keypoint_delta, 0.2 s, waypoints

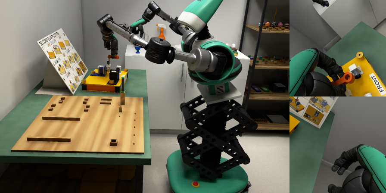R -44 326 1728, 0 100 0, -98 0 18, 26, tips 15 26 124, 23 67 126, 6 67 125, -10 41 66, -22 39 60. L -159 369 1473, 1 100 1, -10 1 -99, 7, tips 15 -35 124, 24 -57 126, 6 -57 125, -10 -43 56, -22 -42 51. Base. Camera 1378, 1 38 92, 100 -3 0

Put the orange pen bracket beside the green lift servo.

R499500500507499498498500500t501500500i500500500m500501500r500500500l500500500 L500505500501500508500500493t501487496i498507497m499507497r500501500l500500500 B500500500
